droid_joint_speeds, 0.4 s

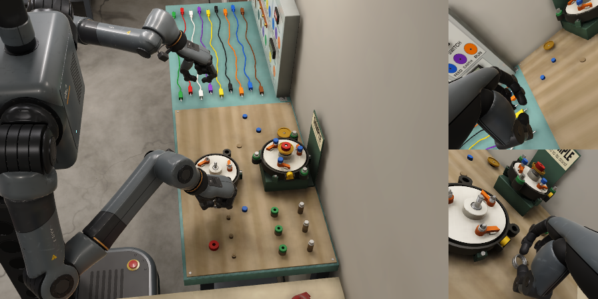R joints -4 27 -39 127 -2 -75 35, 443 -106 39, 0 0 -100, 98 20 0, 8, tips 17 29 108, 25 61 109, 6 44 66, -13 41 59. L joints -21 53 -5 142 25 -72 39, 425 300 117, 0 0 -100, -100 -1 0, 4, tips 17 -32 108, 25 -61 109, 6 -44 75, -13 -40 67. Torso joints 725. Base. Camera 368 -922 1148, 7 67 -74, 99 -10 1

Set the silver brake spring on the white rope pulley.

[0.44, -0.32, -0.28, -0.06, 0.00, -0.39, -0.02, 1.00, 0.000, 0.000, 0.000, 0.000, 0.000, 0.000, 0.000, 0.003, -0.002, 0.000, 0.002, -0.003, 0.00, 0.00, 0.00, 0.01, -0.01, 0.00, 0.00, 0.96, 0.000, 0.000, 0.000, 0.000, 0.000, 0.000, 0.000, 0.000, 0.000, 0.000, 0.000, 0.000, 0.000, 0.000, 0.000, 0.000]
